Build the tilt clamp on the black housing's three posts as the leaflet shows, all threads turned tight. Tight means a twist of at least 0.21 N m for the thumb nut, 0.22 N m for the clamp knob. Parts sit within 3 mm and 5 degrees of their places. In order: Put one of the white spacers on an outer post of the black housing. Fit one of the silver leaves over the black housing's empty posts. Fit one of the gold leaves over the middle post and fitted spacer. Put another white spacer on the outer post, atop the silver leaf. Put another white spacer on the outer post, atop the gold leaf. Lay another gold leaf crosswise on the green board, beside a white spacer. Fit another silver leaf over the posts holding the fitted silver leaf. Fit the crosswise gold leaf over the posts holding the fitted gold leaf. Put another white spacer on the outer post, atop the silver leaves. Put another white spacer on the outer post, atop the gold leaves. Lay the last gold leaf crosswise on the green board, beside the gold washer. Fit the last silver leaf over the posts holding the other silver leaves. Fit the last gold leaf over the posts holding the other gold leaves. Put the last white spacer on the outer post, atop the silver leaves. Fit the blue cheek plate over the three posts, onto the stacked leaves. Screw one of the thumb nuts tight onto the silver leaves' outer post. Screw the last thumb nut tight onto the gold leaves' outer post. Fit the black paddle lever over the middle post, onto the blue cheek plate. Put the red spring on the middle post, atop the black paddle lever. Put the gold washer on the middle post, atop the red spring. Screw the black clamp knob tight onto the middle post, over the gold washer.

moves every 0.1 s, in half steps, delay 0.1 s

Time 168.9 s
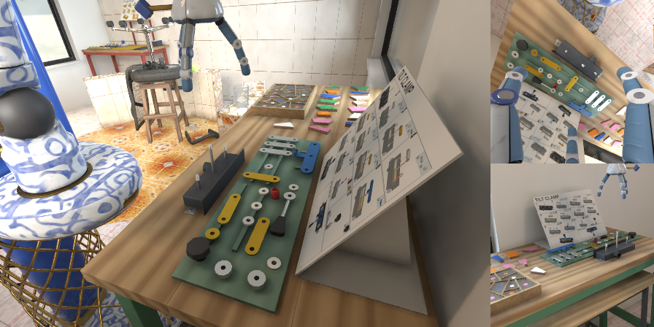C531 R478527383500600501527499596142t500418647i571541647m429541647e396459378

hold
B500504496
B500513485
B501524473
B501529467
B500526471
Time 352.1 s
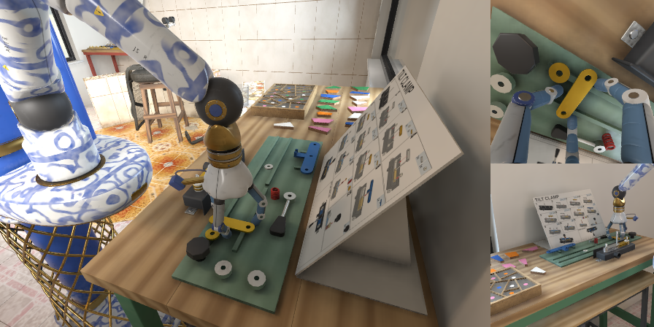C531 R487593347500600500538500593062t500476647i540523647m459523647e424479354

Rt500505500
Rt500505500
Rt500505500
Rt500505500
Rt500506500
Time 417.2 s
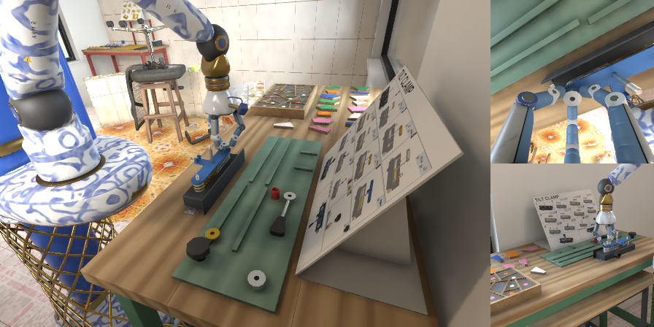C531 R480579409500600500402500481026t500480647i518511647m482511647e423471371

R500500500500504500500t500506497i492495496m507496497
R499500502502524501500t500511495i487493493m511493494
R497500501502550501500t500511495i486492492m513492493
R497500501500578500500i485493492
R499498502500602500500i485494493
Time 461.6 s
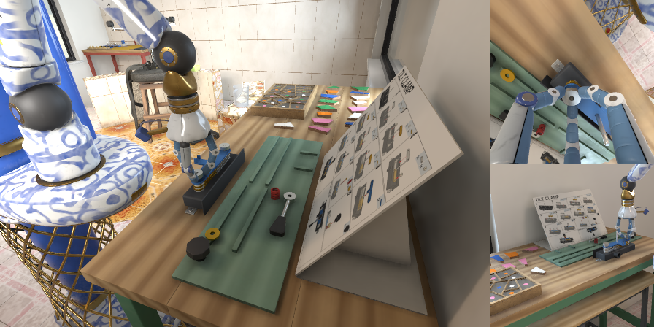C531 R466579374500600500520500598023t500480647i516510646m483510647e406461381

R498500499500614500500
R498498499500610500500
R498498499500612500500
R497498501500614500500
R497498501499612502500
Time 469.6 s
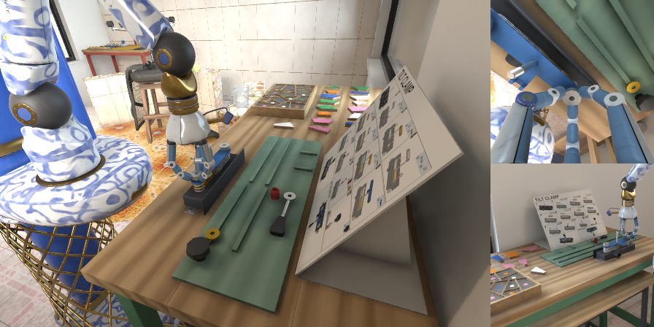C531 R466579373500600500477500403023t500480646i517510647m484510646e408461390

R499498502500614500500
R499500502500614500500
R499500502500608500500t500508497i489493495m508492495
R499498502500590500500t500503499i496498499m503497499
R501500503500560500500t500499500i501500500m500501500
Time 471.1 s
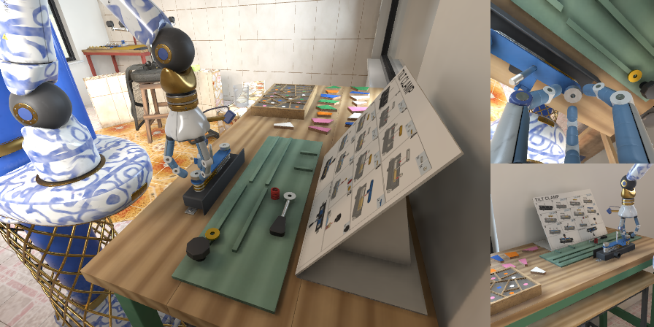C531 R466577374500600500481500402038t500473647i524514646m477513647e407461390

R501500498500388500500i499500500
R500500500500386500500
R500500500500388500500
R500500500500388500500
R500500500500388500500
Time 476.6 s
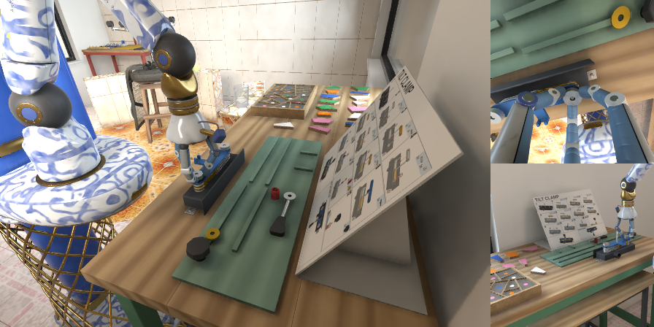C531 R467579374500600500402500480023t500480647i517510646m483510646e410462394

R497500501500512500500t500499500i501501500m499501500
R499500502500462500500t500499500i501502500m498501500
R499498502500422500500t500499500i502502500m498501500
R500496500500398500500t500496500i504503500m495503500
R501494498500390500500i505502500
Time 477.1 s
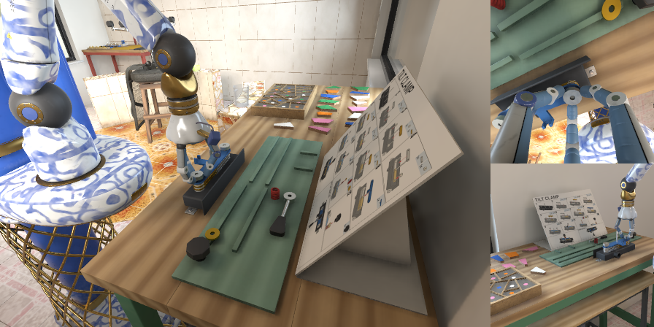C531 R466579374500600500405500468028t500477647i519512647m481511647e409461393

R500492500500388500500i503501500
R498492499500386500500
R500494500502386501500
R501498498502386501500
R500500500500388500500
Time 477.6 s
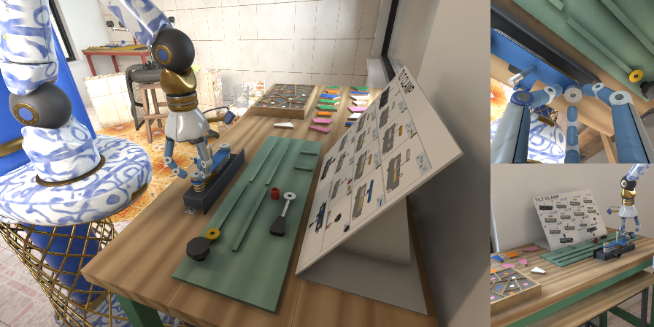C531 R466578374500600500491500400037t500474647i523513647m477513647e407461390

R500500500500388500500
R500498500500386500500
R500500500502386501500
R500500500502386501500
R500500500500386500500
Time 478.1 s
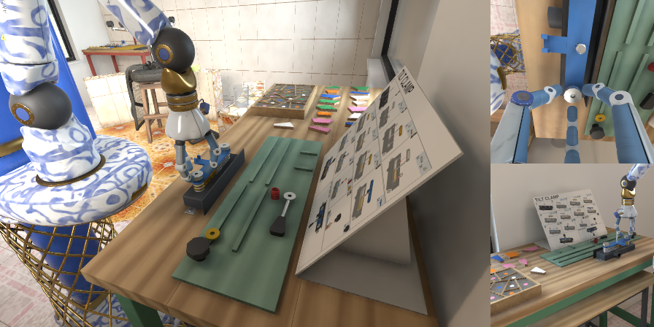C531 R466578374500600500583500444037t500473647i523513647m477513647e407461387

R500500500500388500500
R500500500500388500500
R500500500500386500500
R500500500500388500500
R500498500502388501500
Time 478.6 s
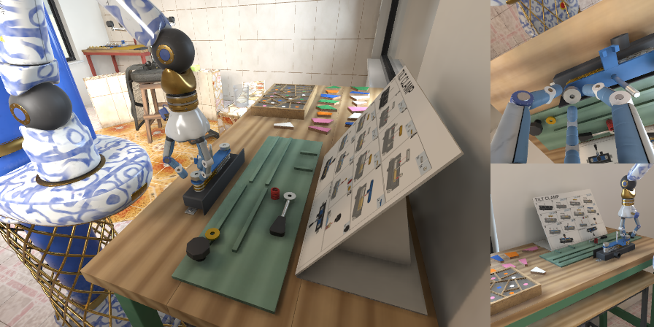C531 R466578374500600500594500535037t500473647i523513647m477513647e406461385

R500498500502388501500
R500500500500388500500
R500500500500388500500
R500500500500388500500
R500504500500388500500
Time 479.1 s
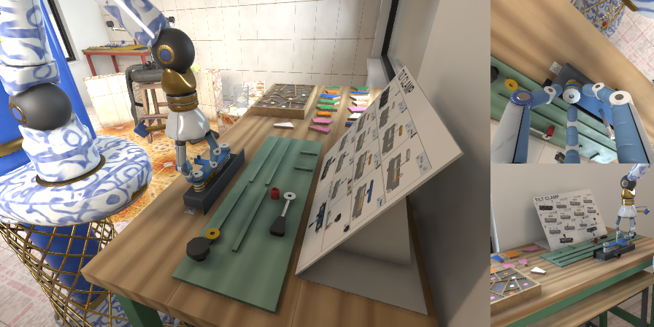C531 R466578374500600501515499599037t500473647i523513647m477513647e406461383

R500506500500388500500
R500508500500386500500
R498506499500390500500t500504500i497498500m503498500
R500504500500410500500t500506500i495497500m505497500
R501502498500436500500
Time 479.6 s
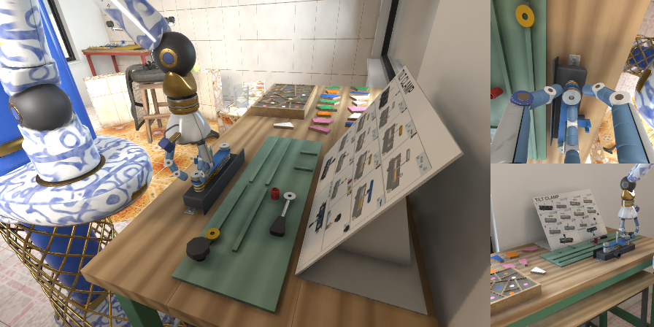C531 R466579374500600500417500556034t500475647i522513647m478513647e406462379

R500500500500464500500t500506500i495497500m505497500
Rt500501500i495497500m505497500
Ri495497500m501500500
Rt500506497i495497497m505497497
R500500500500504500500t500512495i489494494m512494494
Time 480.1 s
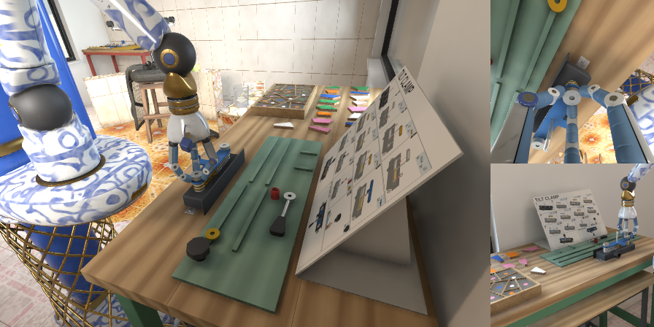C531 R466579374500600500407500536026t500478648i518510648m482510648e406462379

R500500500500524500500t500520491i480489487m521488487
R500498500500546500500t500521490i477487486m523486486
R500498500500574500500i477487485m522485485
R500498500500596500500t500521489i477486485
R500498500500608500500t500522488i475485483m524483483
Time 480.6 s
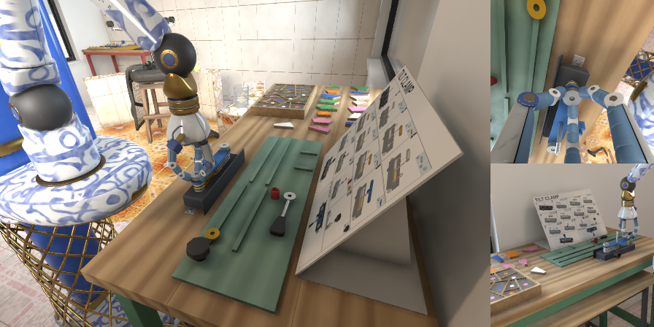C531 R466580374500600500423500564022t500481647i516510646m484511646e407462379

R498498499500606500500t500524486i473483480m526482480
R498498499500606500500t500527485i470482478m529480478
R498498499500608500500
R500498500500608500500t500526485i471481478
R500498500500608500500
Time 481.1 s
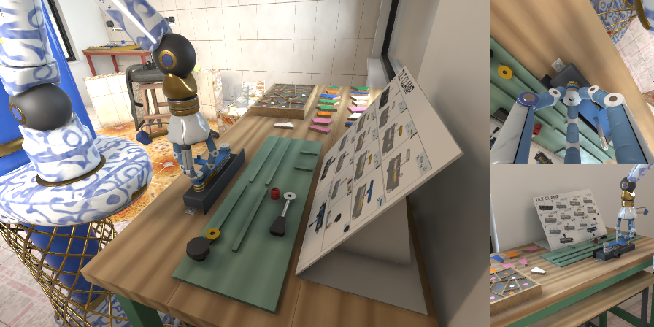C531 R466580374500600501513499599021t500481646i515510646m484510646e407461382

R498498499500606500500
R498498499500606500500
R498498499500606500500
R497498501500606500500
R497498501500606500500
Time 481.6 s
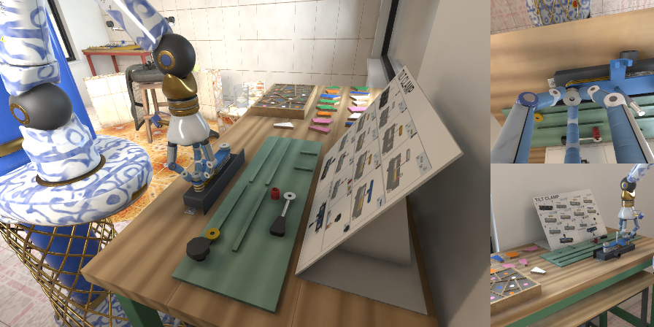C531 R467580374500600500595499533021t500481646i515510646m484511646e408461385

R497498501500610500500
R497498501500608500500i472480478m528479478
R497498501500606500500
R497498501500592500500
R497498501500580500500
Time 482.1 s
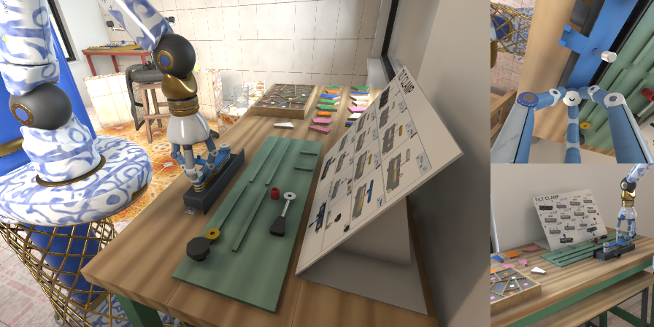C531 R467580374500600500584500446021t500481646i516510646m484511646e408461387

R497498501500566500500
R499498502500552500500m527477478
R499498502500540500500
R499498502500530500500
R499498502500520500500
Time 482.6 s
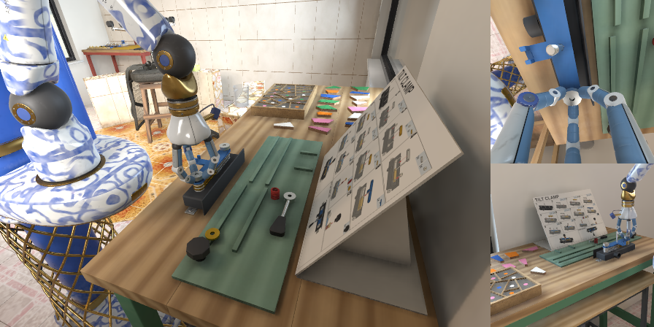C531 R466580374500600500541500409021t500481646i516509646m485511646e409461389

R499498502500512500500
R500500500500498500500
hold
hold
hold
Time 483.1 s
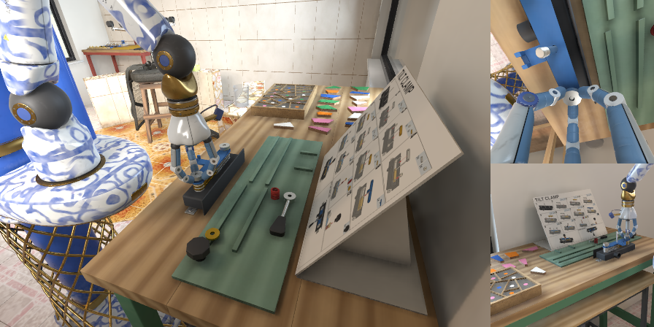C531 R467580373500600500534500406021t500481646i516509646m484510646e409461389

Ri471482478m526477478
R499498502500502500500
R499498502500510500500
R499500502500520500500
R500500500500526500500
R500498500500526500500
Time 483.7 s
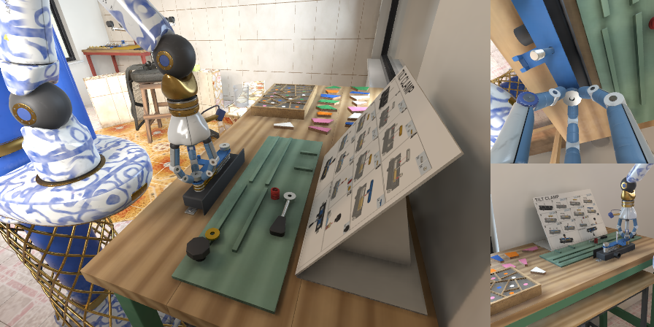C531 R467580374500600500525500403021t500481646i516509646m484510646e409461389

R499498502500526500500
R499500502500526500500
R500500500500526500500
R500498500498528499500m525476478
R499498502498528499500
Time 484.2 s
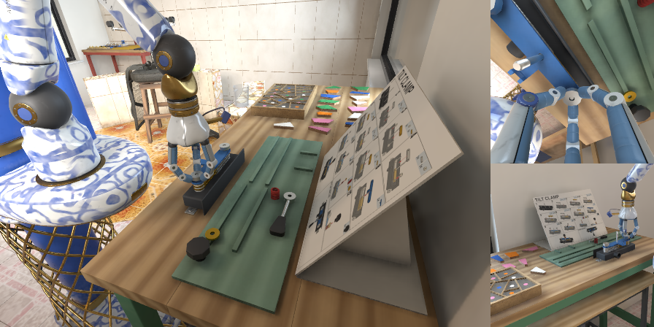C531 R466580373500600500501500400021t500481646i516509646m485510646e409461390

R499500502500526500500
R500500500500526500500
R502498501500526500500
R502498501500520500500i469485478m524475479
R503500499500514500500
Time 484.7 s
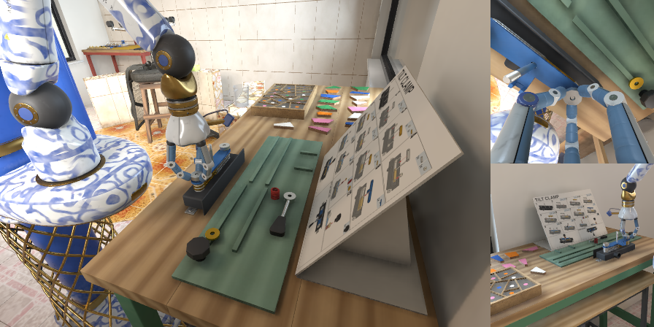C531 R466580374500600500478500402021t500481646i518508646m483505645e409461390

R503500499500510500500i468484477m526484481
R503498499500508500500i468483476m527488482
R501498498500510500500
R503498499500510500500i468482477m528489482
R503498499500510500500
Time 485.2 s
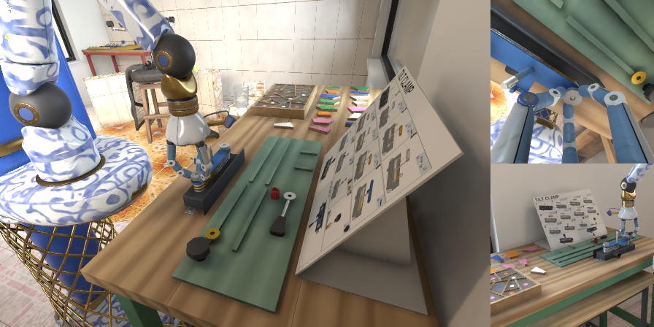C531 R466580374500600500470500405021t500482646i518508646m483502645e409461391

R503500499500510500500
R503500499500510500500m528489482
R503498497500510500500
R503498497498510499500
R503500497498510499500i466484476m528489482
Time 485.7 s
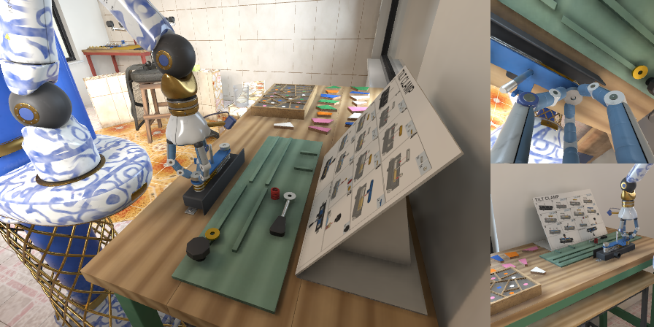C531 R466580374500600500462500407021t500482646i520507646m484504645e409461391

R503500497501516498500
R503498497501522498500
R504498495500520500500
R504500495500514500500t501525485i463487475m526488483
R504500495500510500500
